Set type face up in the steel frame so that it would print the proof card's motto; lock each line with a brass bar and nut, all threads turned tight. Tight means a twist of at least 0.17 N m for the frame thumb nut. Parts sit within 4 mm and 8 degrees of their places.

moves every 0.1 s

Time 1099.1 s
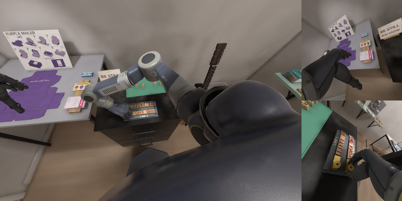C557 R460644319500600500598500481017t515531624i524563625m506563625r490540563l479539556e502568334 L382576302500600500551500414096t515512623i521394624m504394625r487393622l472396602e374568217 E469557

R501499500500545500500r500500497l500500498e519510508
R501500500500552501500r500500497l500500498
R502499500500554501500t502517495l500500498e535510513
R502499500500554500500t502519494i498489497m499490496r500501497l500501498
R502500500500554500500t502521493i498488496m499489495l500501498e546509511
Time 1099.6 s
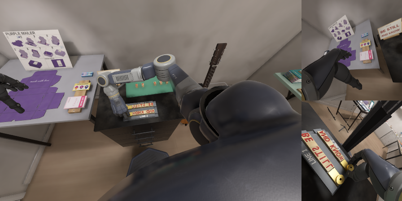C557 R460645319500600500541500409017t515531624i524563625m506563625r490540559l479540553e518574340 L382576302500600500551500414096t515512623i521394624m504394625r487393622l472396602e374568217 E469557

R502500500500554500500
R502499500500554500500m500490496r499501499l500501499
R502499500500554500500l500501499e554506500
R502500500501553500500
R502500499501549500500r500502499e543496496
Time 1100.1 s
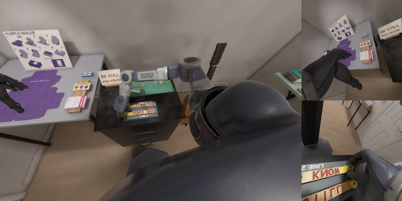C557 R460644319501600500443500418016t515531624i524562625m506563625r490541557l478541551e547578341 L382576302500600500551500414096t515512623i521394624m504394625r487393622l472396602e374568217 E469557

R501500500501544501500e531484499
R501500500501540500500e518472503
R502500500500535500500
R502500499500531500500e507489500
R502500499500529500500e510512495
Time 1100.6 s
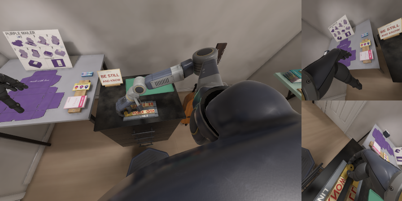C557 R461644319500600500403500476016t515531624i524562625m506563625r490543556l478542551e558568342 L382576302500600500551500414096t515512623i521394624m504394625r487393622l472396602e374568217 E469557

R502500498500531500500e512532490
R502500498500535500500
R501500499500539500500
R501500499501544499500
R501500499501550499500e471552480
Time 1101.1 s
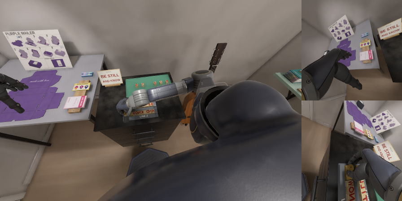C557 R460644319500600499410500544016t514531624i524562625m506563626r490543556l478542551e559591333 L382575302500600500551500414096t515512623i521394624m504394625r487393622l472396602e374568217 E469557

R500500499500554499500
R501500499500555499500e447535483
R501500499501548499500t504521492e449522487
R501500499501538499500
R501500499500524499500
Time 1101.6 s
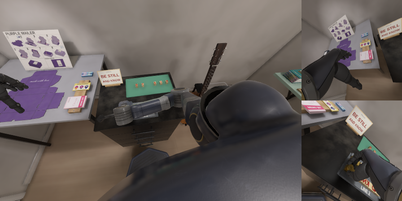C557 R460644319499600500479500598016t514531624i524562625m506562625r490543556l478542551e537609324 L382576302500600500551500414096t515512623i521394624m504394625r487393622l472396602e374568217 E469557

R502500499500510499500
hold
hold
R501499499t503520494
R501499499500499500500t501510497i499495498m500495498
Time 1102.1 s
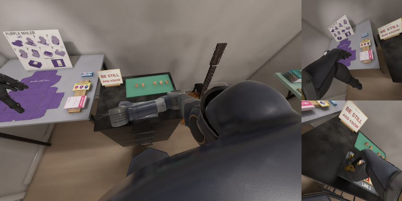C557 R460644319500600500488500599016t515531624i524562625m506562625r490543556l478542551e534610323 L382576302500600500551500414096t515512623i521394624m504394625r487393622l472396602e374568217 E469557

R501499499500496500500t500499500i500501500m500501500
R501499499500486500500t500499500i500502500m500502500e513492508
R501499499500474500500t500497500i500503500m500503500
R502500500500462500500t500497500i500503500m500503500e539478517
R502500500500452500500t500494500i500505500m500506500r500499502l500499501
